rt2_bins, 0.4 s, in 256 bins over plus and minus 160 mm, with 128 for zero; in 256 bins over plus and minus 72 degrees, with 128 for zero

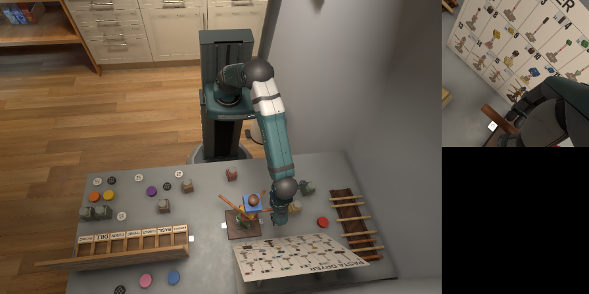R 611 120 194, -45 1 -89, 89 4 -45, 20, tips 15 29 125, 21 64 125, 4 64 126. Base. Camera 846 -148 1115, -50 8 -86, 11 99 3

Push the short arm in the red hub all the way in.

0 128 169 129 126 140 127 201 128 128 128 128 128 128 128 128 128 128 128 128
